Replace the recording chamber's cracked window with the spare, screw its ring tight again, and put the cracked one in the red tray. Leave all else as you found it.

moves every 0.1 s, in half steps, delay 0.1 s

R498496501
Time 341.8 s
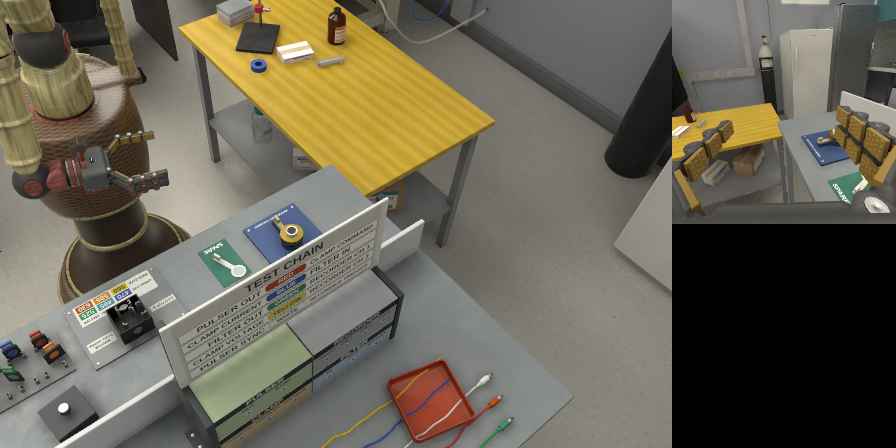C552 R412757502592508538538502408132e339655517

R502488499500502503500
R506476495501502504500
R517454490500506510500
R529432481500510517500
R537416475500514520500
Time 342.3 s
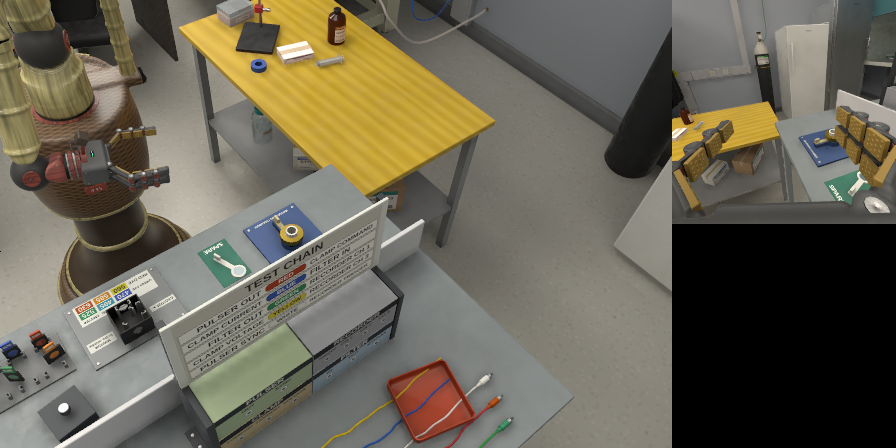C552 R415749499593515534534506406132e339647526

R540414473498514521500
R542416469501514522500
R544418465501516522500
R545422464500516520500
R545422464499516518500
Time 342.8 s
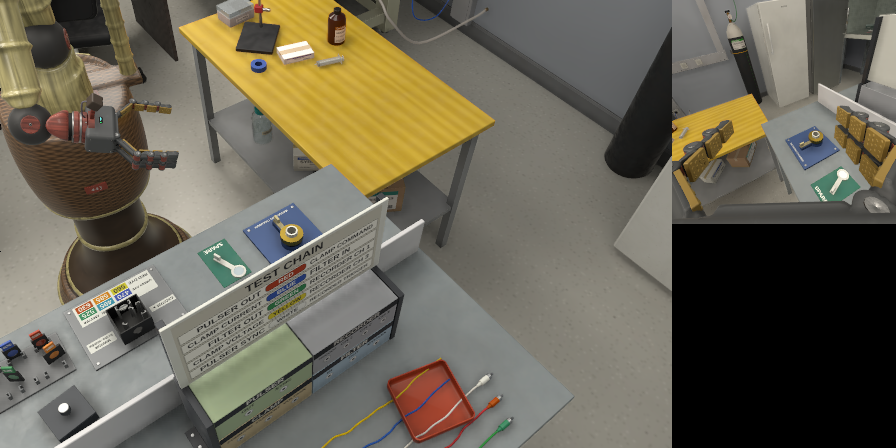C552 R428727490592533522519512403132e338633548

R547424463500518520500
R550426463500518520500
R551430462499518518500
R552432459499518518500
R554434455499518518500
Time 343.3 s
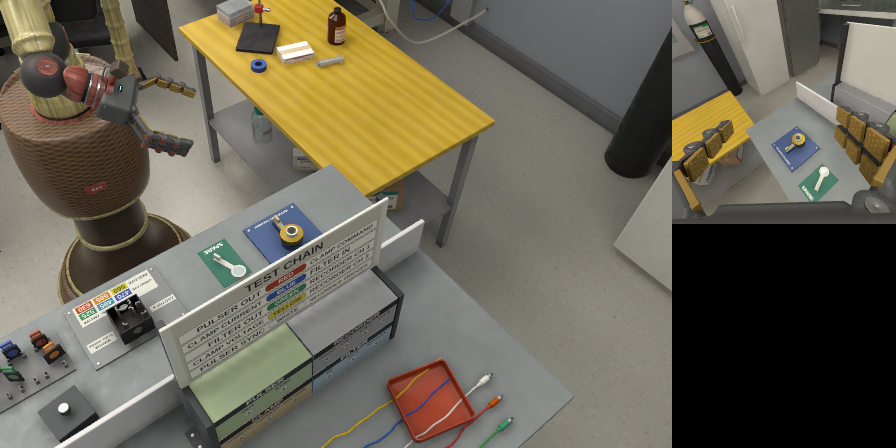C552 R442709480587549508501514401132e338628558

R555436454499518518500
R558440454499520518500
R560442453499520518500
R562444452497520517500
R562446449497520517500
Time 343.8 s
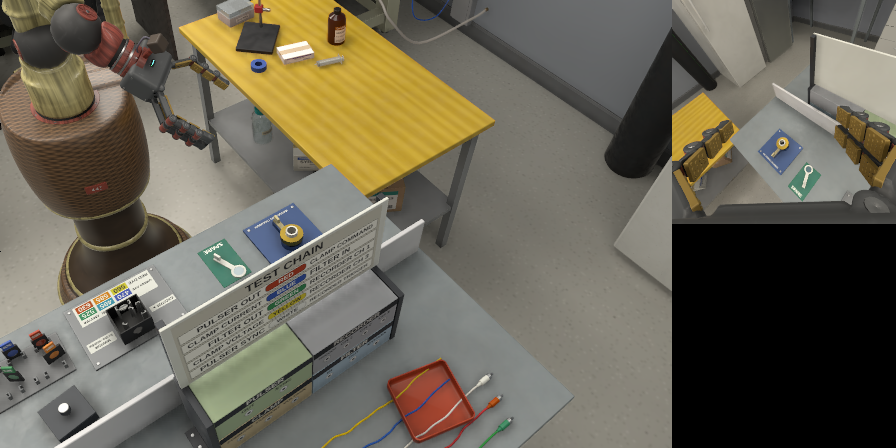C552 R459693467577564493482512402132e344628555

R565448450497520517500
R568450447497520517500
R570452446498522514500
R570454443498522514500
R570456446496520515500
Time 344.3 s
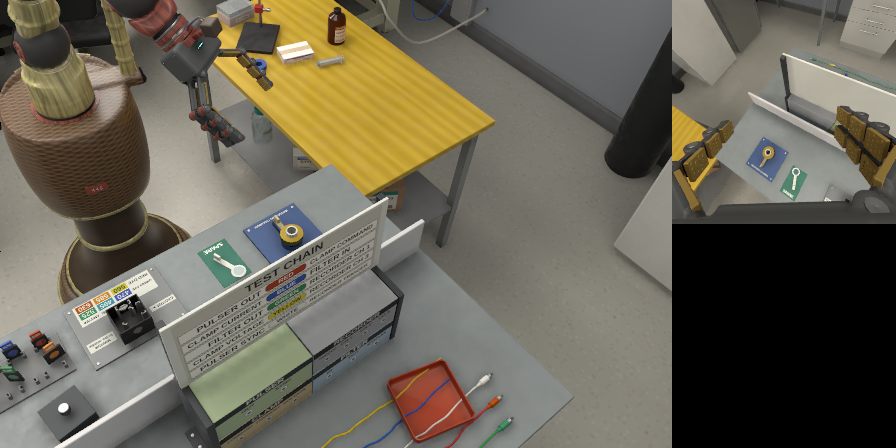C552 R479681452563575480463506407132e361634543

R570460446495520514500
R560468453496518511500
R542478466498512507500
R521484482498506504500
R504488495
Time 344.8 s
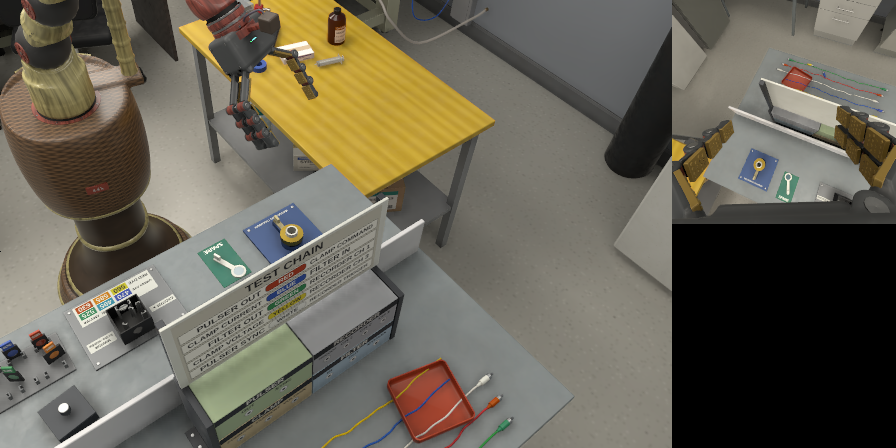C552 R494674441552580471451500413132e381649530

R494492502499502498500
hold
hold
R498516507501498502460
R497532517501498504460
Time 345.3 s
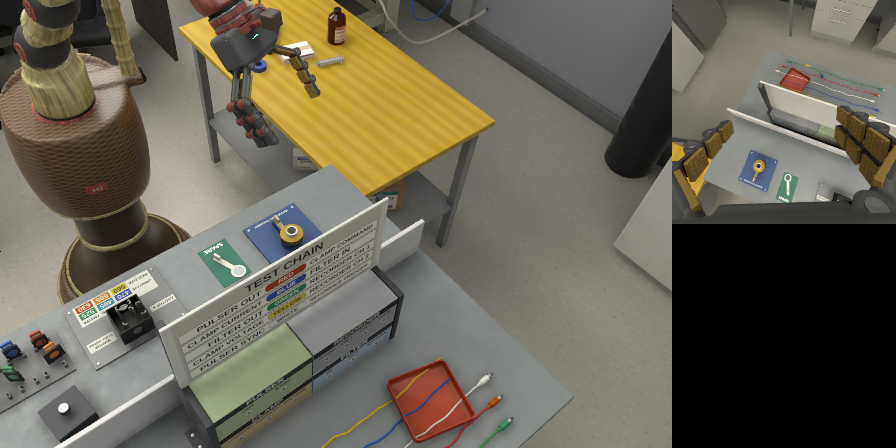C552 R493675442552580470451500413132e381649530

R493556535502496509460
R491574552504496512500
R490588557506496515460
R490592554506494518460
R491594549507494517460
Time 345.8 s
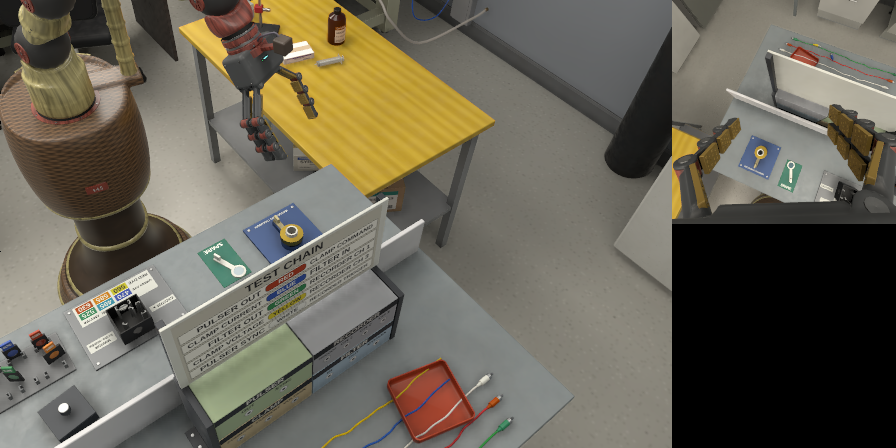C552 R492695453543587475454497411109e380645537

R493594548506494515464
R492592546506494515500
R492590546506494515500
R492588543506496515500
R493590540506496515500
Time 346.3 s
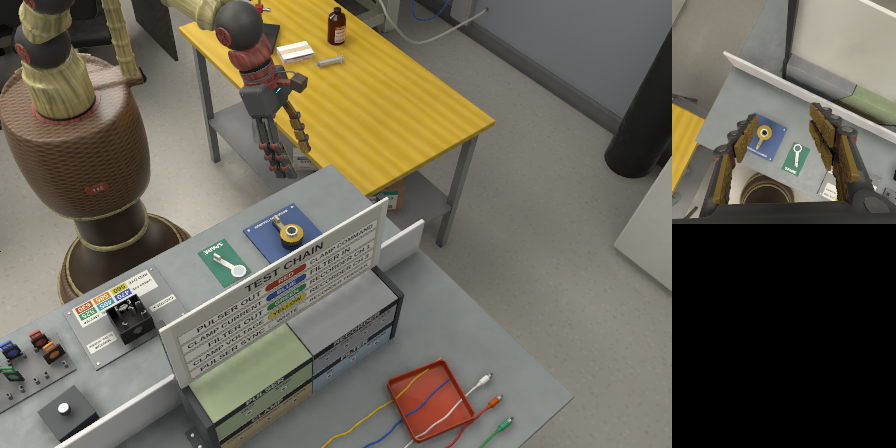C552 R491721465531593482459496409073e383646539

R494590539506494515500
R493592538506494515500
R493592535508494514500
R493590535508494514500
R492590533508494514500
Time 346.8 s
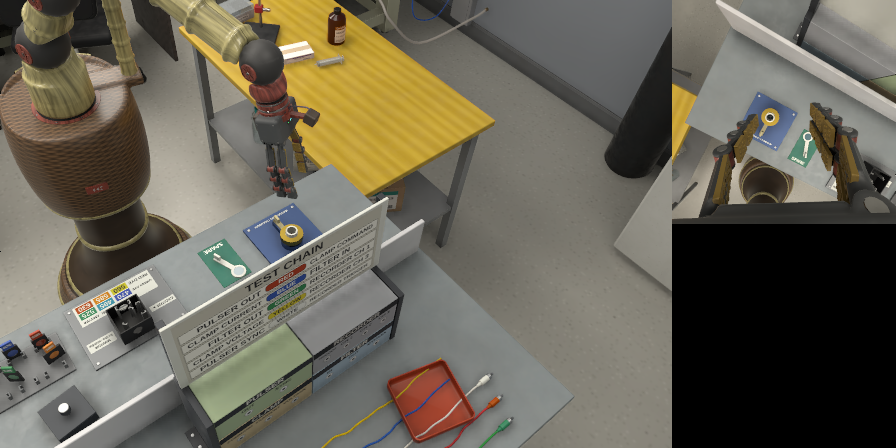C552 R491747475519598489464497407073e390653538

R494590532506494515500
R494588529506494515500
R496590528508494514500
R493590525508494514500
R494586522507494512500
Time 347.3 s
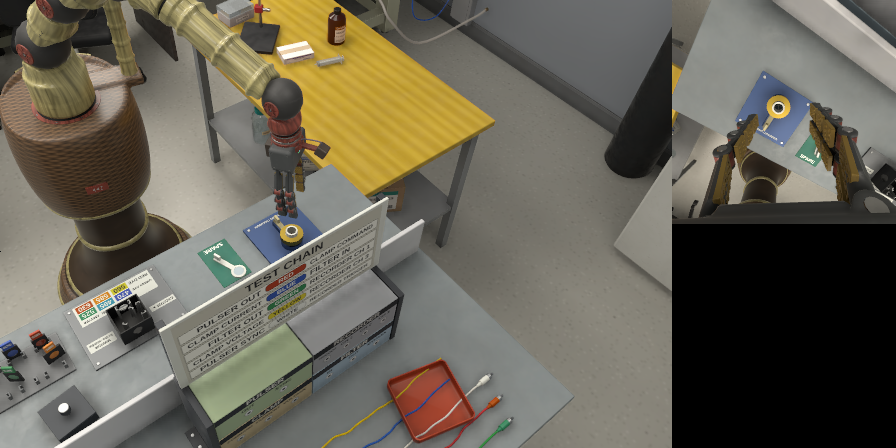C552 R490772482505600497470498405073e401664535

R495564516506496508500
R496538511504498505500
R496512505501498502500
hold
hold
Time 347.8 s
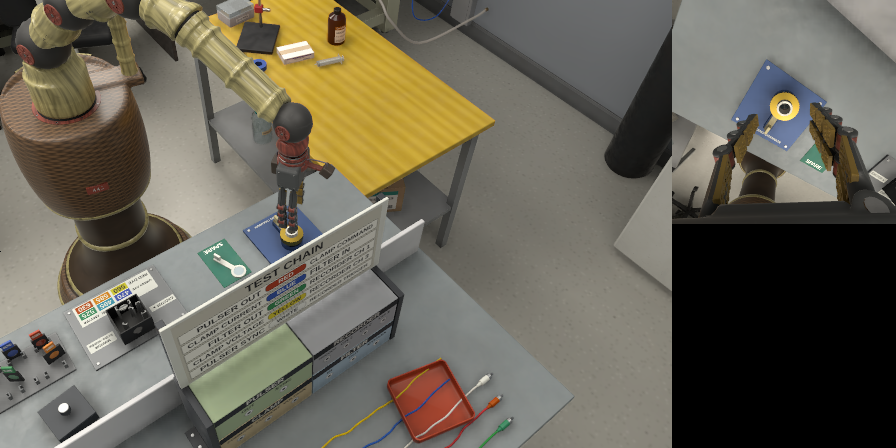C552 R490783485500600500473500404073e405669534

hold
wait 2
R496494501
R494492502
hold
hold
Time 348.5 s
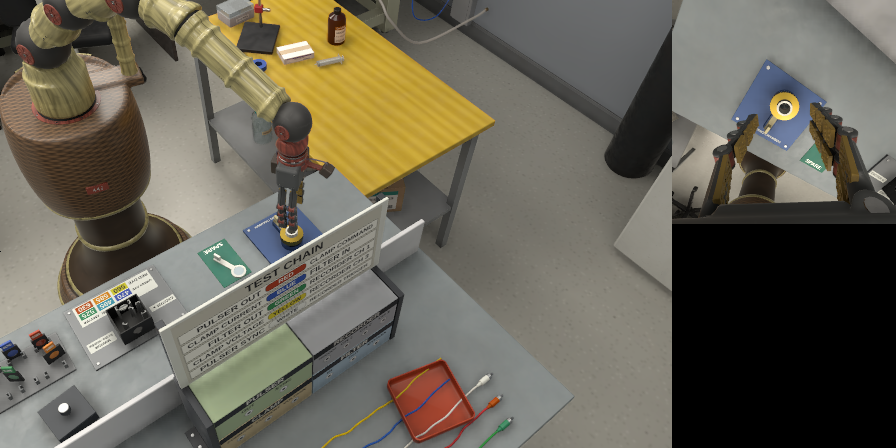C552 R489782485500600500473500404073e404669534

hold
R496506501
R494518502
R491540502
R491554502
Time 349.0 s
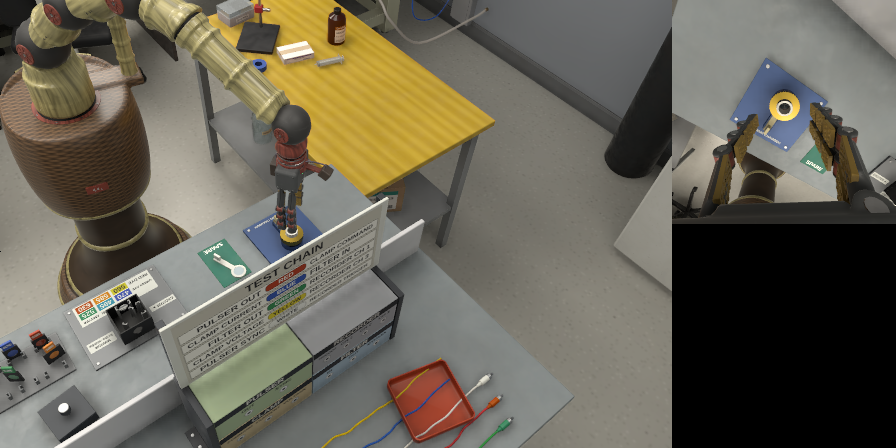C552 R489787485500600500473500404073e405671533

R490564503
R491560502
R494546502
R496532501500500500460
R496518501500500500460
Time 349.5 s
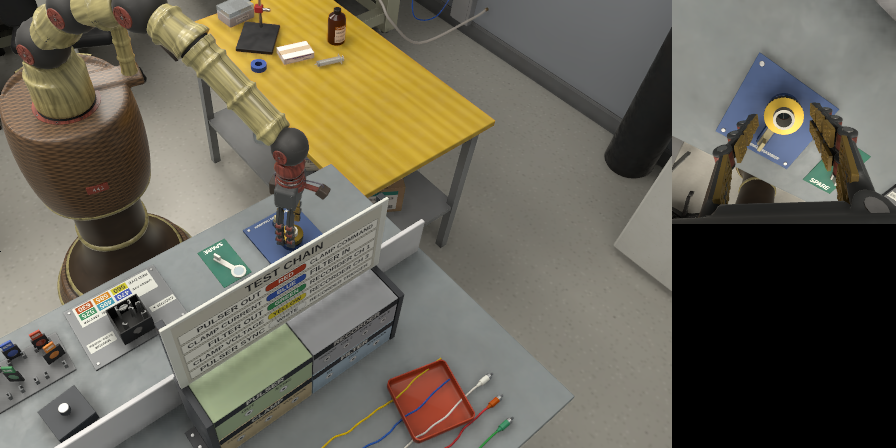C552 R488802485500600500473500404073e408677531

R496510501500500500460
hold
R497498502500500500460
R498496501499500498460
R498496501499500498460
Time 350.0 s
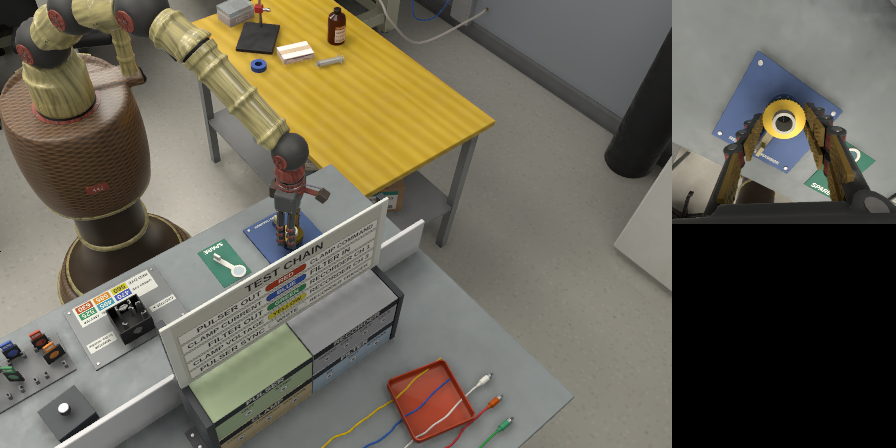C552 R488803485500600500473500404057e409678531

R498496501500500500490
R498496501500496500490
R498496501500474500490
R498496501500446500500
R498496501500418500500
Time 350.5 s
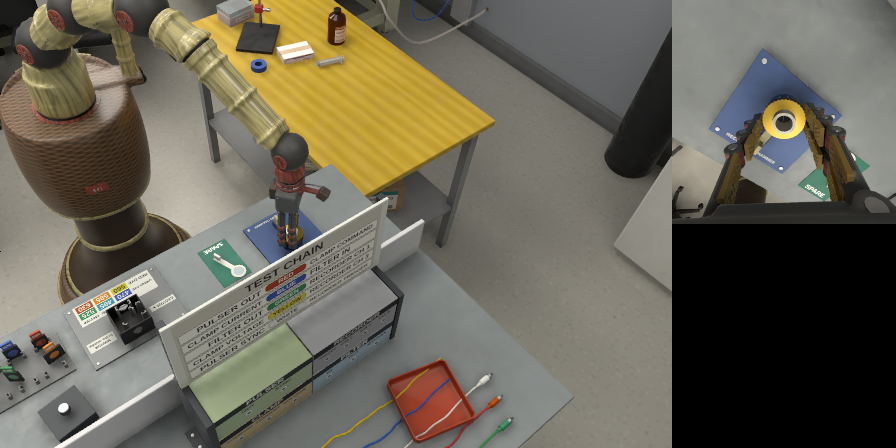C552 R487803485500600500492500400056e409678531

R498496501500398500500
R498496501502390499500
R497496502502390499500
R497496502502390499500
R498496504503390500500
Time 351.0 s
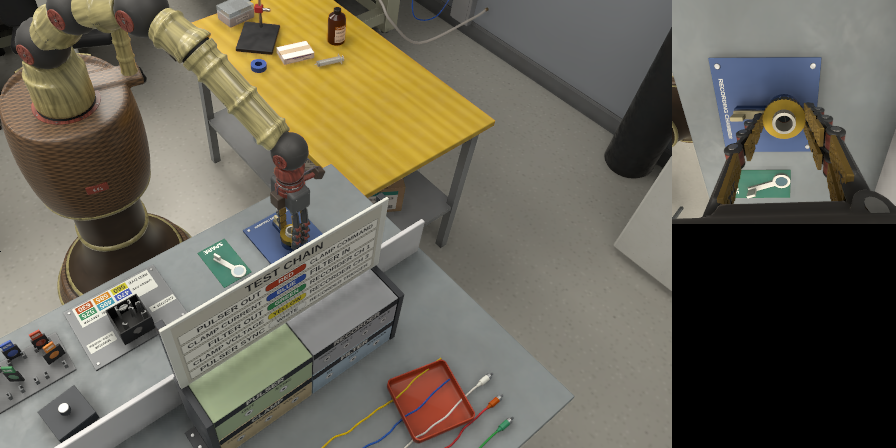C552 R488803484500600499578499438056e409678531

R496496505503388500500
R496496505503388500500
R496496505503390500500
R495496506501390502500
R494496505501390502500
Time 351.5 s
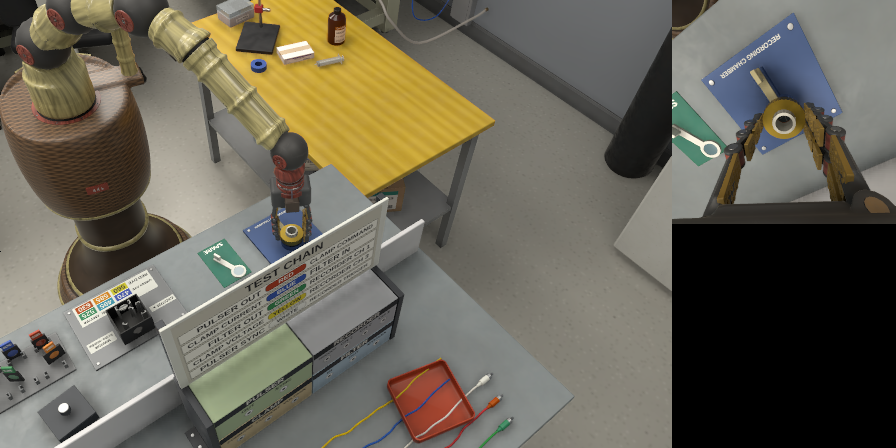C552 R488803484501600499594499534056e408678531

R494496505501390502500
R494496505501390502500
R494496505501390502500
R491496504501390502500
R491496504500388503500
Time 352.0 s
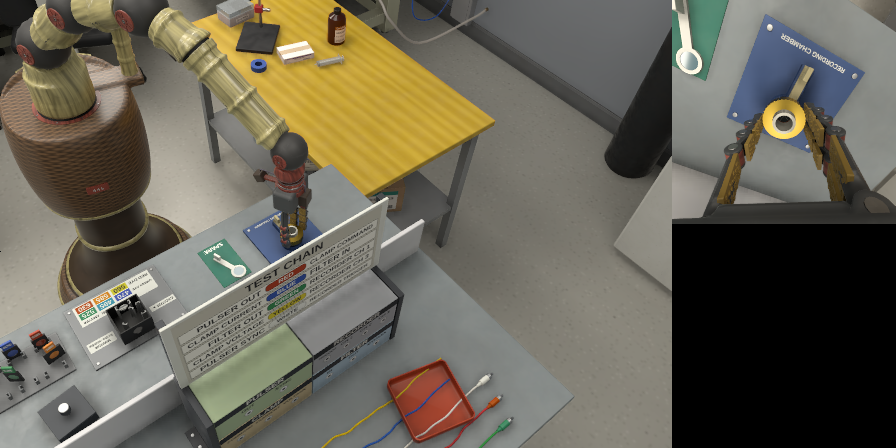C552 R488803485501600500520500598056e408678531

R492496503500388503500
R492496503500390503500
R491496502500390503500
R491496502500390503500
R491496502500390503500
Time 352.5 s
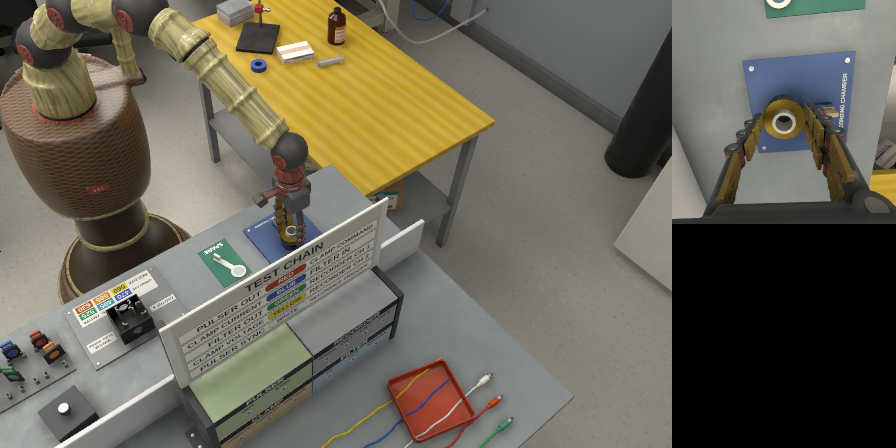C552 R488803485501600500427501568056e408678531

R493496500498390501500
R493496500498390501500
R493496500498390501500
R494496499498390501500
R494496499498392501510
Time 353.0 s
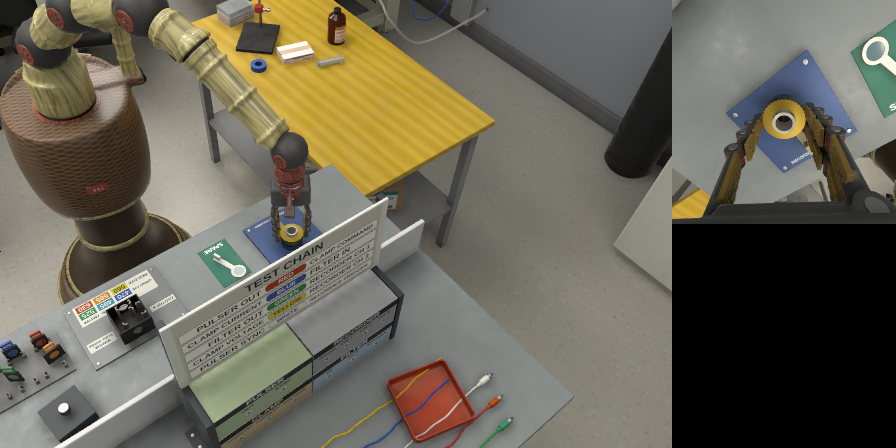C552 R488803485501600500403501474056e408678531

R494496499498406501500
R496496498500428500500
R496496498500460500500
Re511504494
R497496502
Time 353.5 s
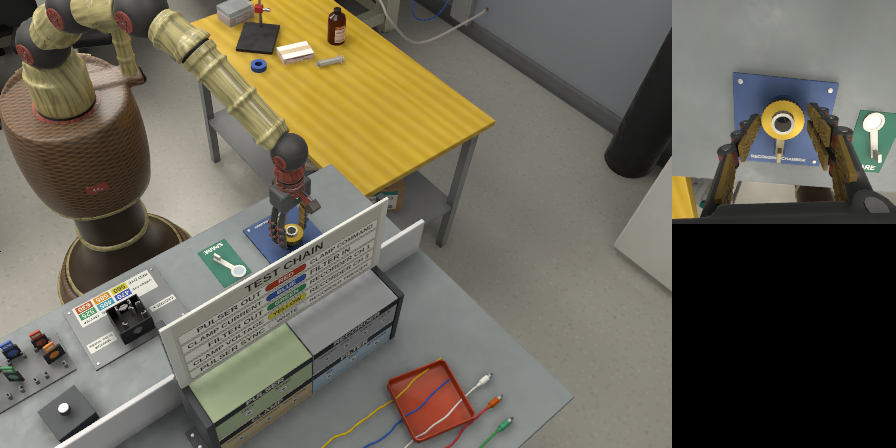C552 R488803484500600500431500428066e409678531

hold
hold
hold
R497496502500526500500
R497496502500556500500
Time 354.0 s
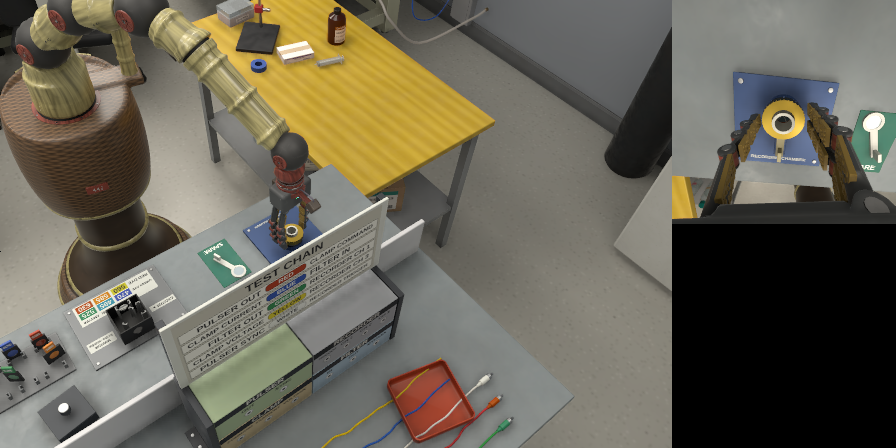C552 R488803485500600500426500433066e409678531

R497496502497584500500
R497496502497602500500
R497496502500608500500
R498496501500610500500
R498496501500610500500
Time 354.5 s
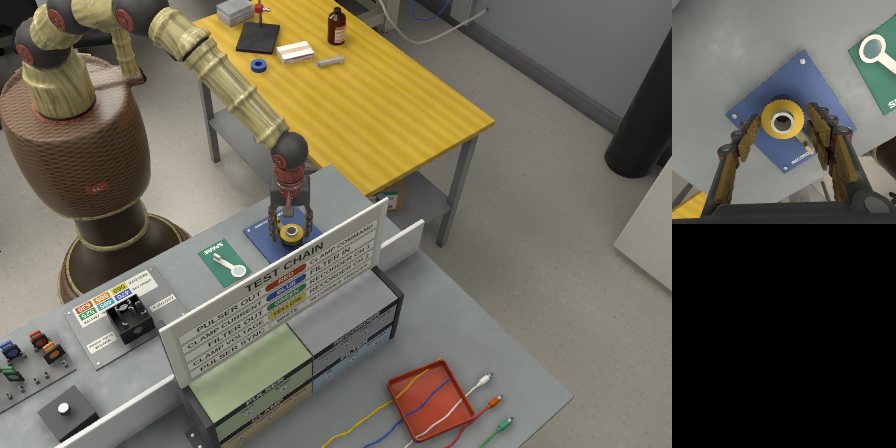C552 R488803485500600500401500517066e409678531

R497496502500610500500
R496494501499610498500
R497494500497612500500
R498494501498612501500
R498496501500610500500
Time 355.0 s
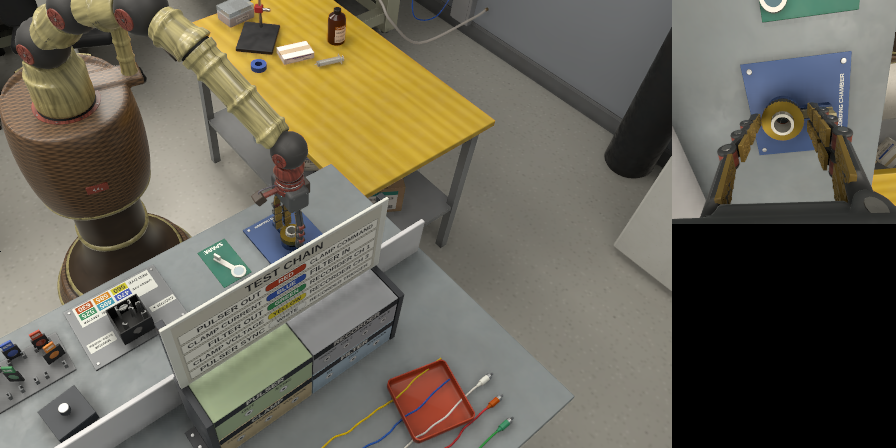C552 R488803485500600500463500593066e409678531

R498498501500610500500
R496496501500610500500
R496496501500610500500
R497494500499610498500
R498494501499610498500
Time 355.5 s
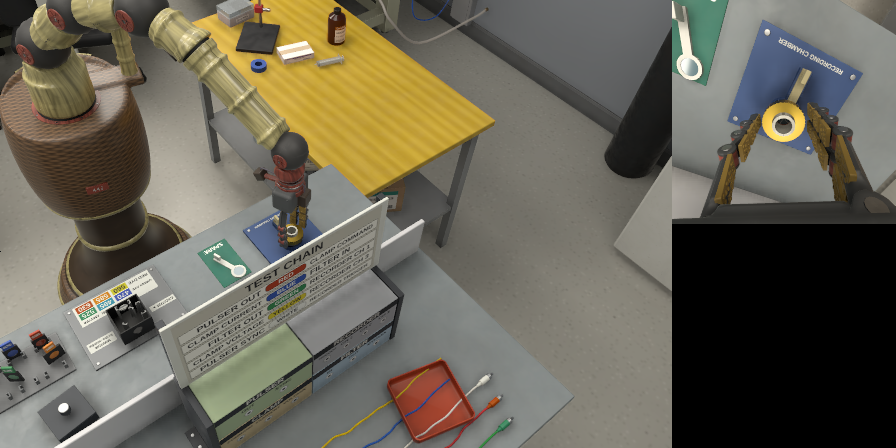C552 R488803485500600500560500580066e409678531

R497496502500610500500
R497496502500610500500
R497498502500610500500
R498496501500610500500
R496496501500610500500
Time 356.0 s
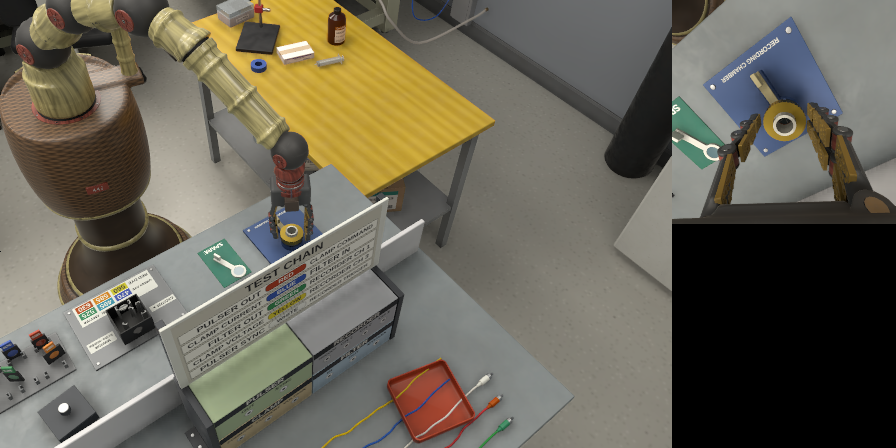C552 R488803485500600500600500491066e409678531

R496496501500610500500
R497496502500610500500
R497496502498612501500
R497496502498612501500
R497496502499610498500
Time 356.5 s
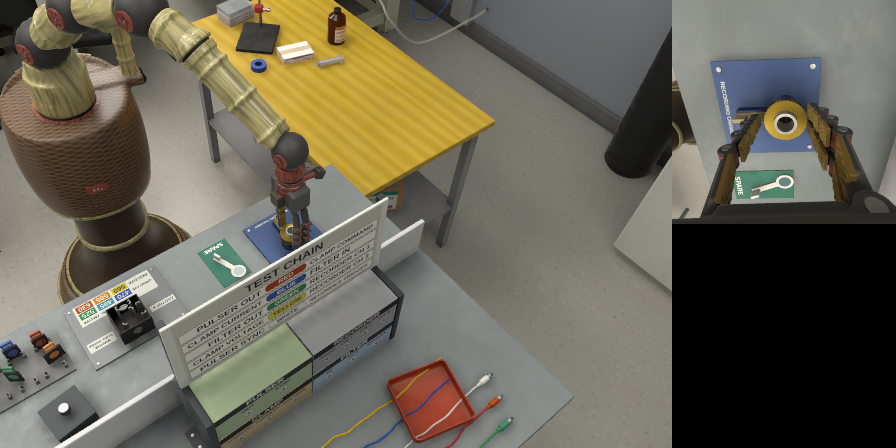C552 R488803485500600500544500410066e409678531

R497496500499606498460
R497496500500592500460
R498496501500572500460
R497496502500540500500
R497496502500514500460
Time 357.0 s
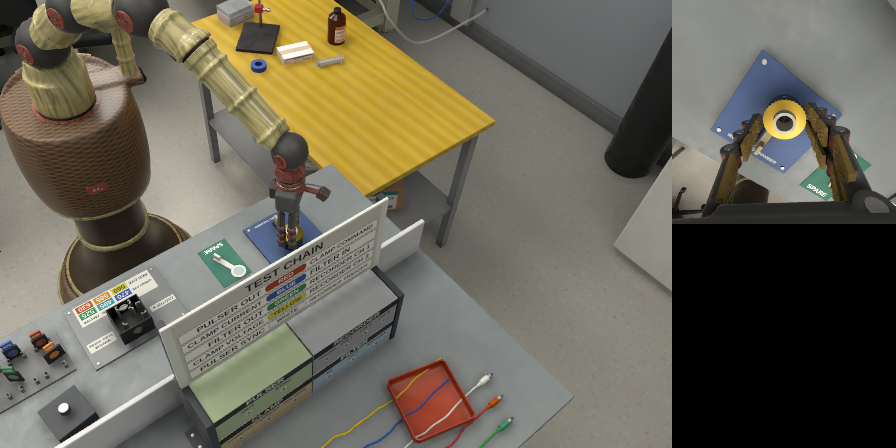C552 R488803485500600500473500404056e408678531

R497496502500502500460
R497496502500494500490
R497496502500472500490
R498496504500444500490
R498496504500416500500
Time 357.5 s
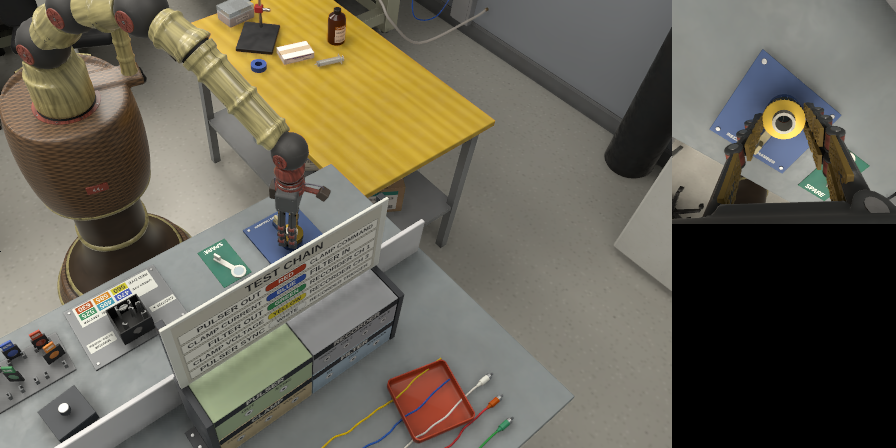C552 R488803485500600500492500400055e408678531

R498496504500398500500
R498496504500390500500
R496496505500388500500
R496496505502388499500
R496496505502388499500
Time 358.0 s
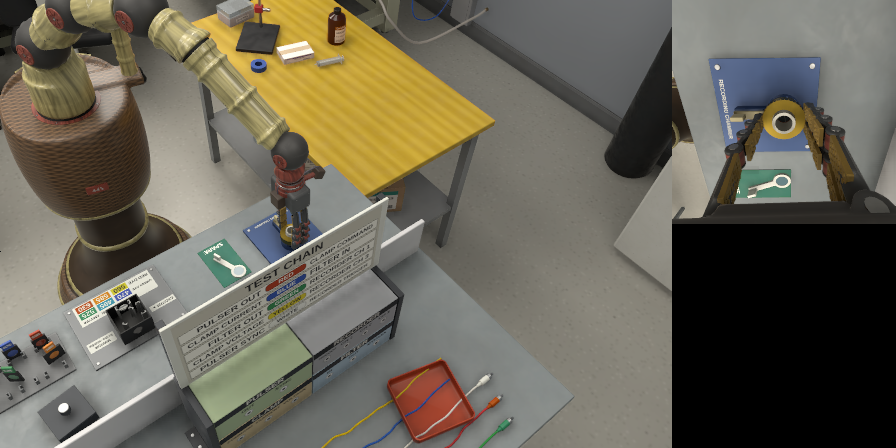C552 R488803484500600499571499429055e408678531

R496496505503388500500
R495496506503386500500
R495496506503386500500
R495496506501388502500
R493496508501388502500
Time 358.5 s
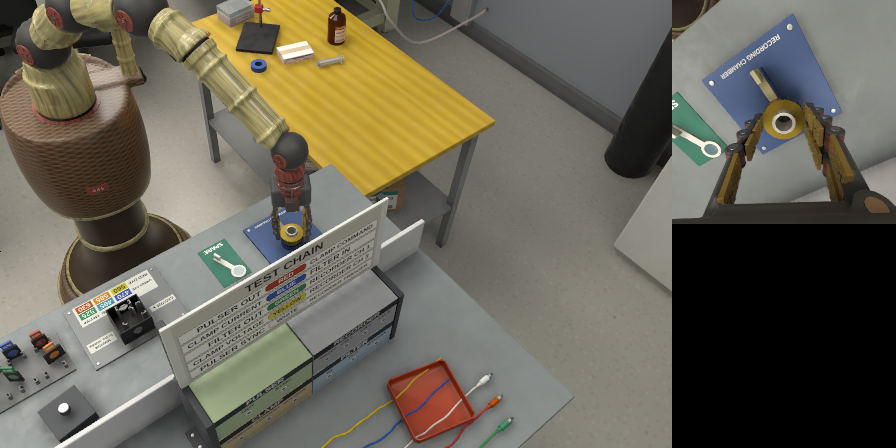C552 R488803484501600499594500533055e408678531

R493496508501388502500
R493496508501388502500
R492496506501388502500
R492496506501388502500
R492496506501388502500
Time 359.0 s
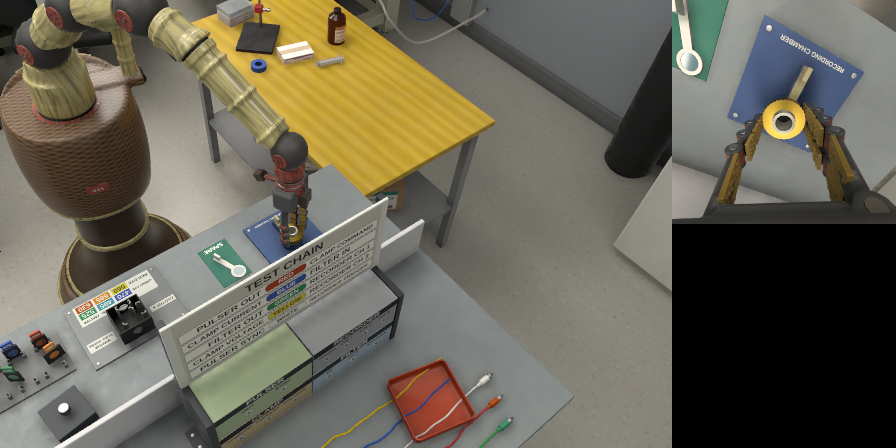C552 R488803485501600499521500598055e408678531

R492496506500388503500
R491496504500388503500
R492496503500386503500
R492496503500386503500
R492496503500388503500
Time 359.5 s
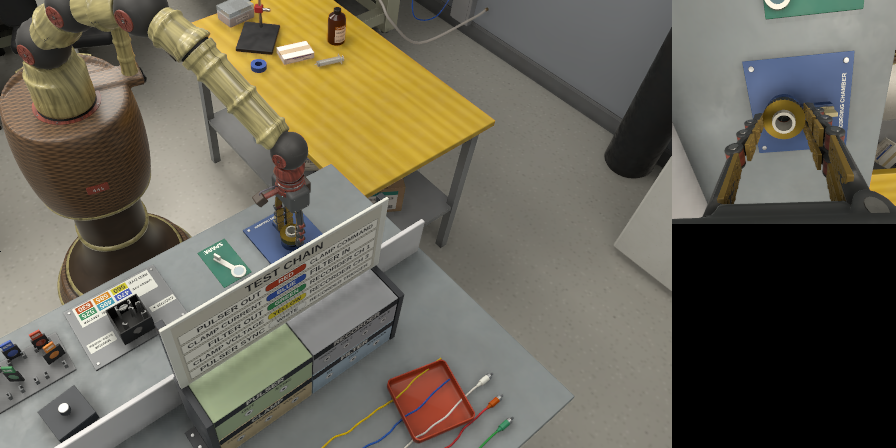C552 R488803485501600500427501569055e408678531

R492496503500388503500
R494496502498388501500
R494496502498388501500
R494496502498388501500
R494496502498390501511
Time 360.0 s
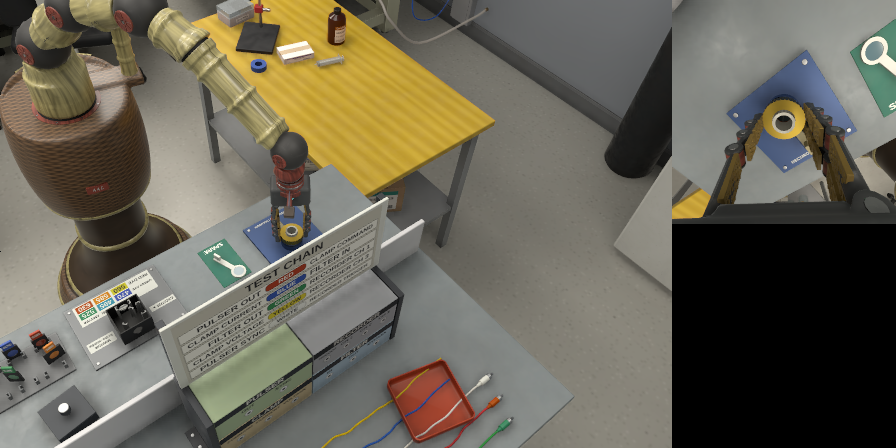C552 R488803485501600500401501485055e408678531

R496496501498406501500
R497496502498426501500
R497496502498458501500
R497496502500484500500
hold
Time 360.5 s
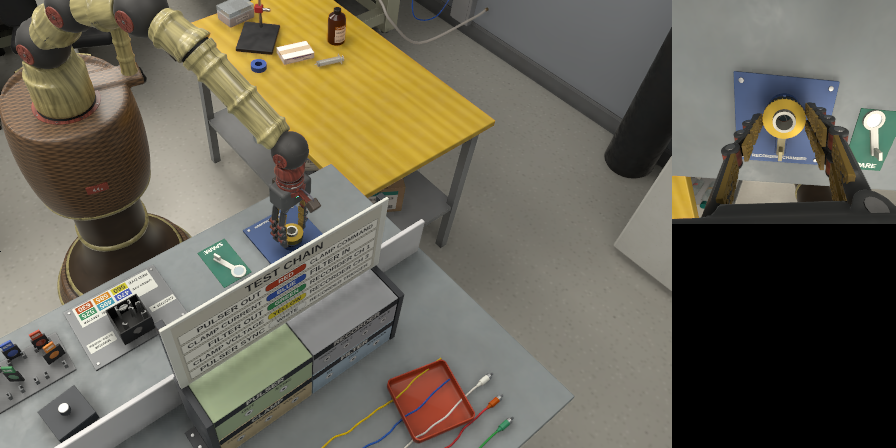C552 R488803485500600500431500428067e408679531

hold
hold
hold
R497496500497528500500
R497496500497558500500
R497496502500584500500
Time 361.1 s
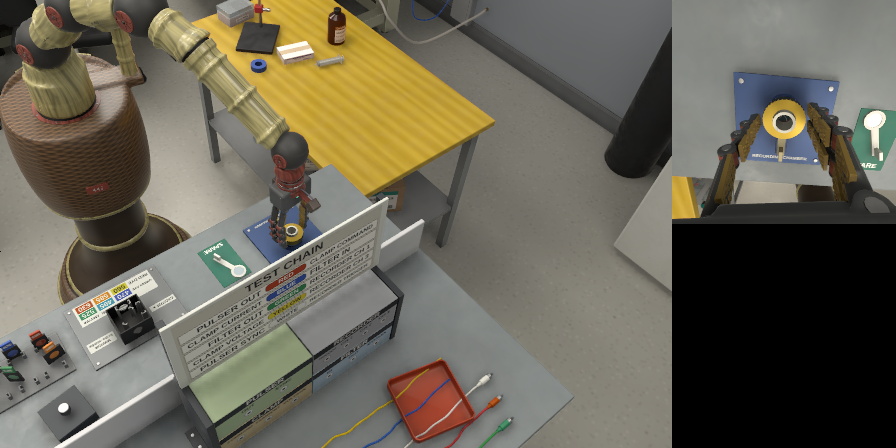C552 R488803485500600499422500438066e408678531

R497494502500600500500
R497496500500608500500
R497496500500610500500
R496496501500610500500
R497496502497610500500
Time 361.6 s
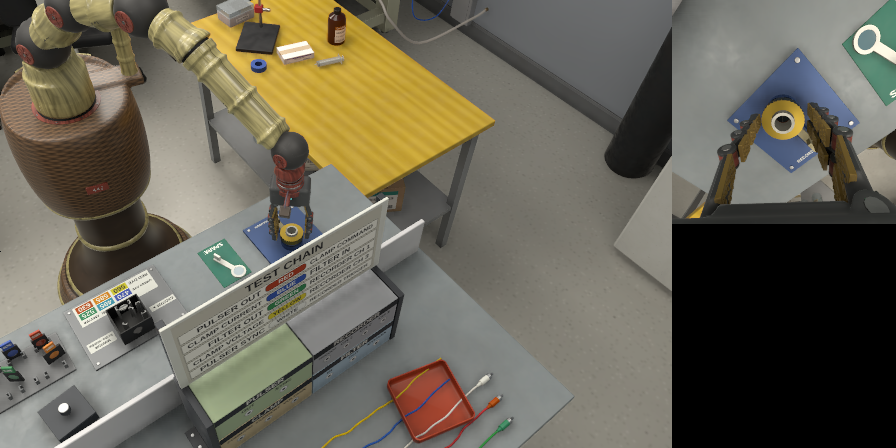C552 R488803485500600500404500527066e408679531

R497496502497612500500
R498494501500612500500
R497494500500610500500
R497496500500610500500
R497498502500610500500
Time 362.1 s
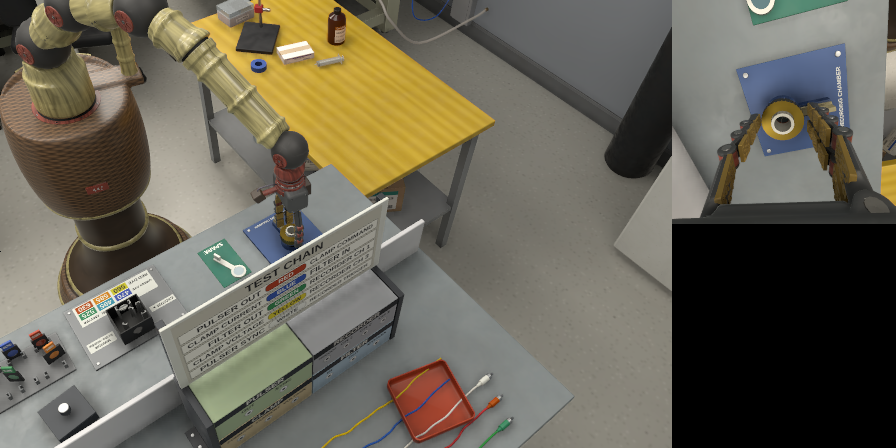C552 R488803485500600500473500596066e408679531

R497496502500610500500
R497496502500610500500
R498494501497610500500
R497496500498610501500
R497496502500610500500
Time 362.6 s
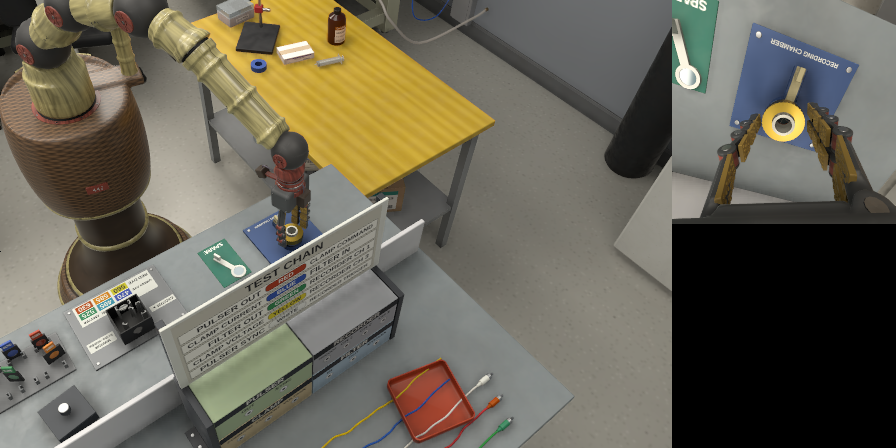C552 R488803485500600499567500574066e408679531

R496496501500610500500
R496494501499610498500
R496496501499610498500
R497496502500610500500
R497498502500612500500
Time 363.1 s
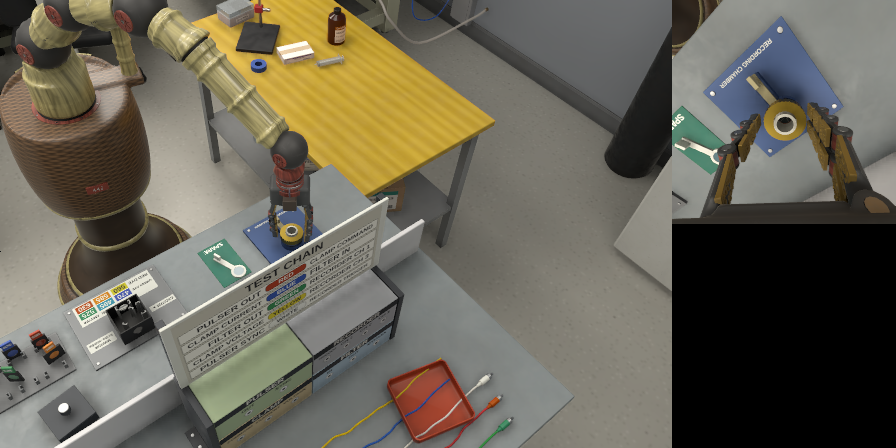C552 R487803485500600500598500481066e408679531

R498498501500612500500
R498496501500610500500
R497494502500610500500
R497494502497610500500
R496496501497606500460
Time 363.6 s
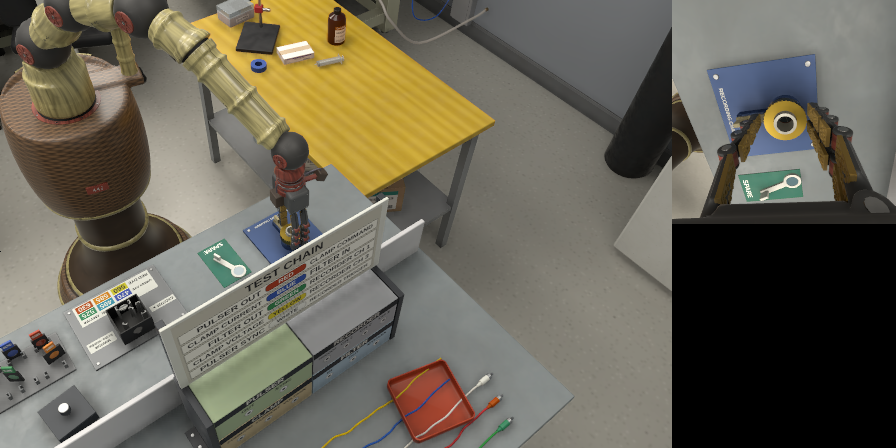C552 R488803485500600500544500410066e408679531

R497496502500592500460
R497498500500572500460
R497496500500540500500
R498496501500514500460
R497494502500502500460
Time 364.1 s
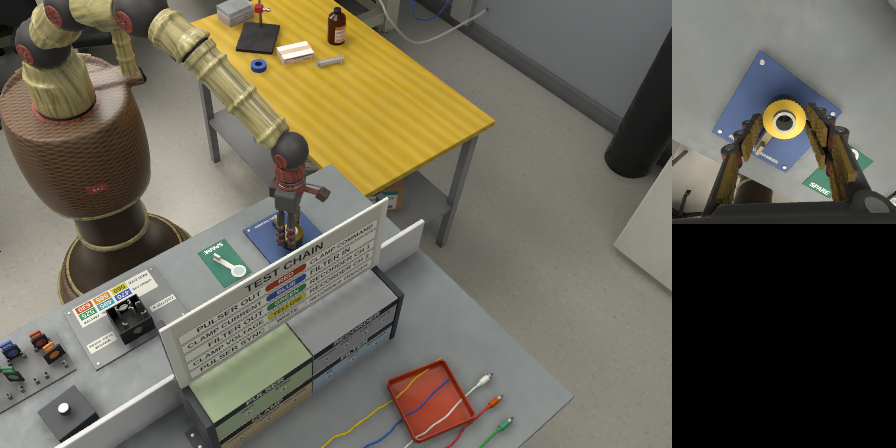C552 R488803485500600500473500404056e408679531

R498496504499494498490
R497496502499472498490
R497494502500444500490
R498494504500416500500
R498496504500398500500
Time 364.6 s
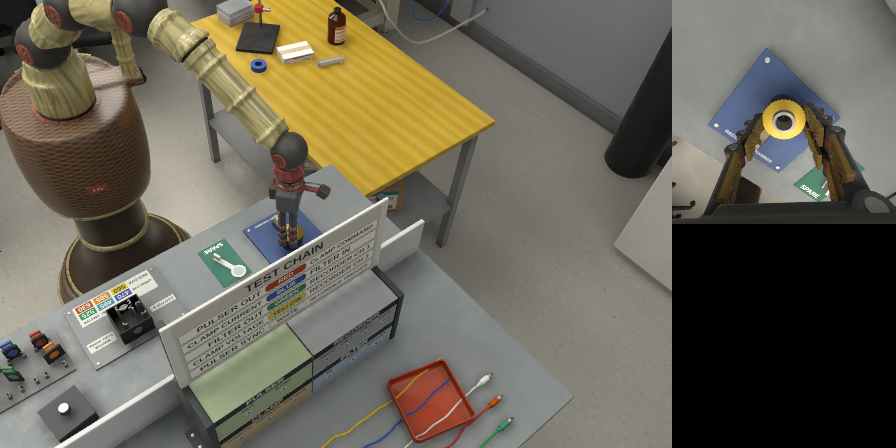C552 R487803485500600500500500400055e408679531

R498496504500390500500
R498496504500388500500
R496496505503388500500
R496496505503388500500
R498496507501388502500
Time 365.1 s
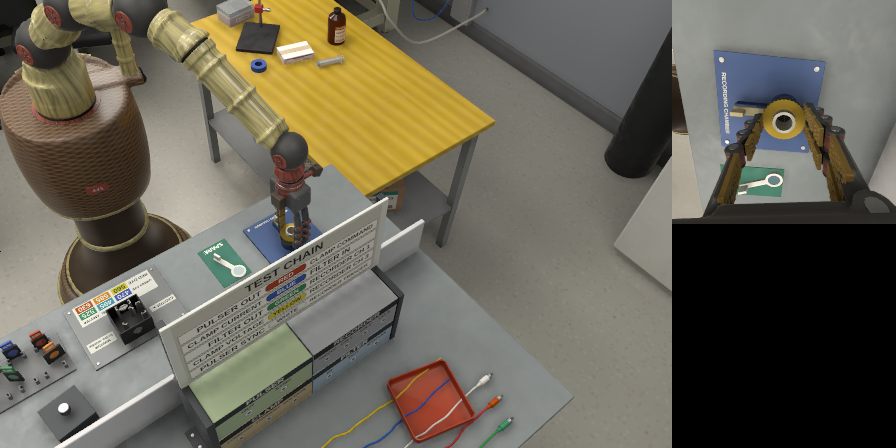C552 R488803484500600499584499445055e408679531

R496496508501388502500
R496496508501388502500
R495496506501388502500
R493496508501388502500
R493496508501388502500
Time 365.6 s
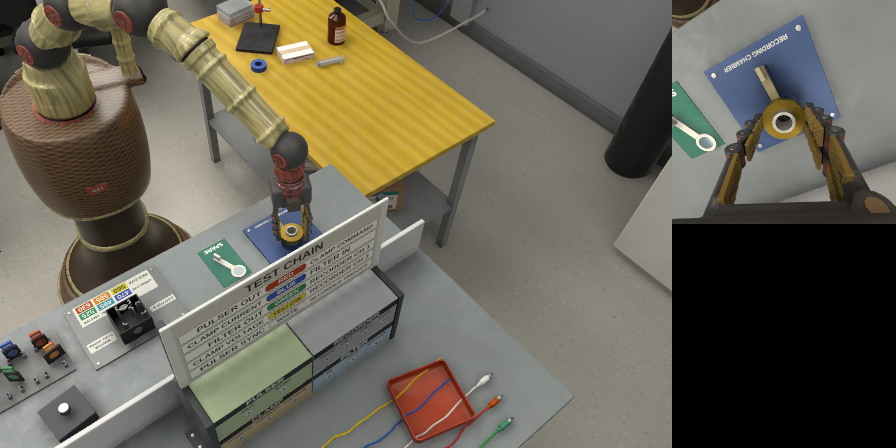C552 R488803484501600499590499543055e408678532

R493496508501388502500
R492496506501388502500
R492496506500388503500
R492496506500388503500
R492496506500388503500
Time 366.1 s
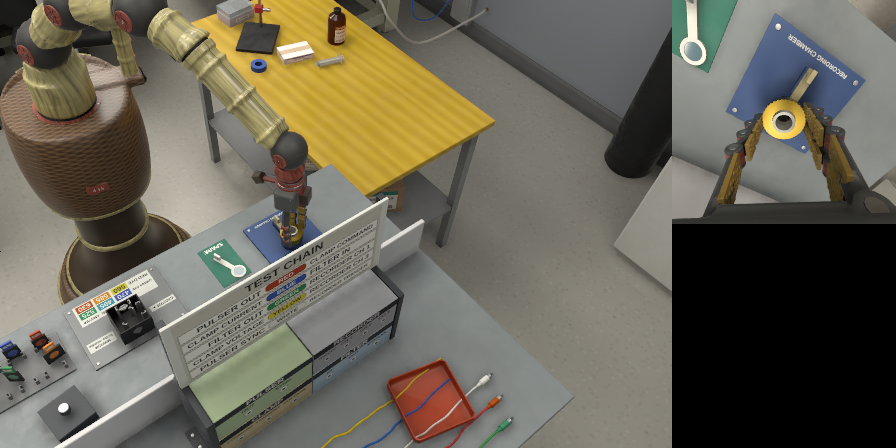C552 R488803485501600500511500599055e407678532

R491496504500388503500
R491496504500388503500
R492496503500388503500
R492494503500388503500
R491494502498388501500
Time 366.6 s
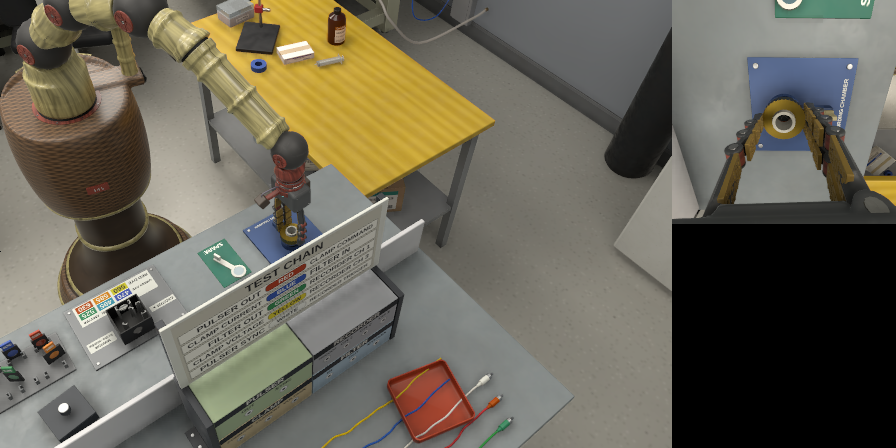C552 R488803485501600500421501561055e408679531

R493494500498386501500
R493492500498386501500
R494492502498388501500
R496492501500392500500
R496490501500406500500
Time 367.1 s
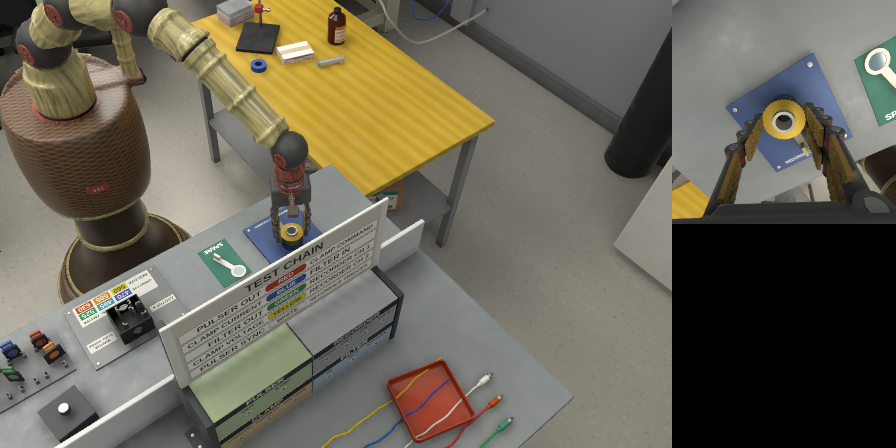C552 R488802485501600500406501465055e408679531

R496490501500426500500
R496490501500458500500
hold
hold
hold
